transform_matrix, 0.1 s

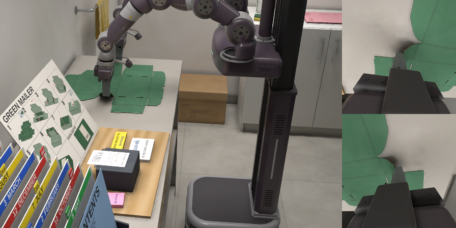R 578 -154 49, 6 7 -100, 2 -100 -6, 0. L 570 184 49, 5 -6 -100, 2 -100 6, 0. Base. Camera 205 1858 881, 5 -88 -48, -100 -7 2
right matrix: 0.998 0.022 0.064 0.578 0.018 -0.998 0.066 -0.154 0.066 -0.065 -0.996 0.049; gripper: 0.000
left matrix: 0.998 0.021 0.055 0.570 0.024 -0.998 -0.063 0.184 0.053 0.064 -0.997 0.049; gripper: 0.000
base: 0.000 0.000 0.000

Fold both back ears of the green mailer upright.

right matrix: 0.998 0.030 0.057 0.578 0.023 -0.993 0.116 -0.133 0.060 -0.114 -0.992 0.059
left matrix: 0.998 0.017 0.058 0.571 0.023 -0.994 -0.108 0.163 0.056 0.109 -0.992 0.058
